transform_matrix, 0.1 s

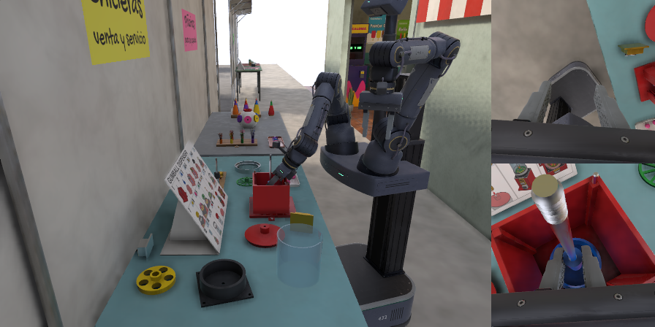R 521 108 106, 47 -39 -79, -64 -77 0, 20. L 309 441 379, 0 0 -100, 74 -67 0, 53. Base. Camera 928 1264 641, -24 -91 -34, -96 26 -2
right matrix: 0.608 -0.643 0.466 0.521 -0.508 -0.766 -0.394 0.108 0.610 0.003 -0.792 0.106; gripper: 0.020
left matrix: 0.673 0.740 0.003 0.309 0.740 -0.673 0.001 0.441 0.003 0.001 -1.000 0.379; gripper: 0.053
base: 0.000 0.000 0.000

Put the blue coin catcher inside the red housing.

right matrix: 0.608 -0.643 0.466 0.521 -0.507 -0.766 -0.394 0.107 0.610 0.003 -0.792 0.106; gripper: 0.032
left matrix: 0.673 0.740 0.003 0.309 0.740 -0.673 0.002 0.442 0.003 0.001 -1.000 0.379
